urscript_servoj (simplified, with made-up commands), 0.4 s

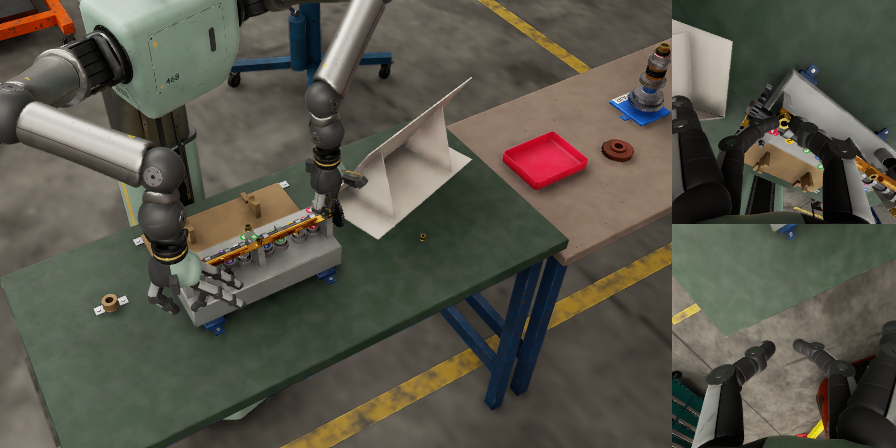R joints 127 46 -131 88 -77 25 71, 576 -375 320, 1 1 -100, 58 81 1, 20, tips 0 -19 145, 23 103 129, 0 18 147, -23 103 129. L joints 112 19 -128 112 -54 9 -74, 471 99 166, 0 0 -100, 29 -96 0, 8, tips 0 14 145, 23 -99 132, 0 -12 146, -23 -101 131. Torso joints 856. Base. Camera 1395 -801 1438, -49 49 -72, 71 70 0
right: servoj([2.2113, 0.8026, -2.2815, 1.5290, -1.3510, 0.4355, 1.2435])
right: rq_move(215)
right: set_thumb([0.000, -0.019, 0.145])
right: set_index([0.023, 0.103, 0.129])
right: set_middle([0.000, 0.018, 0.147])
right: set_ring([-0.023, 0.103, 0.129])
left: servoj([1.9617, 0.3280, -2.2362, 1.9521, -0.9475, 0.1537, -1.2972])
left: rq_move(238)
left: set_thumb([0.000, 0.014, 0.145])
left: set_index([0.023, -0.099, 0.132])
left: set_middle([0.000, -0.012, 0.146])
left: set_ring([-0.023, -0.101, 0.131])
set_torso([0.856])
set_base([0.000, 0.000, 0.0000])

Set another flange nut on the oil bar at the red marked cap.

right: servoj([2.2108, 0.8019, -2.2815, 1.5278, -1.3505, 0.4358, 1.2431])
right: rq_move(214)
right: set_thumb([0.000, -0.019, 0.144])
right: set_middle([0.000, 0.019, 0.147])
left: servoj([1.9726, 0.3219, -2.2511, 1.9535, -0.9303, 0.1553, -2.1941])
left: rq_move(255)
left: set_thumb([0.000, 0.003, 0.140])
left: set_middle([0.000, 0.007, 0.138])
set_base([0.000, 0.000, 0.0001])
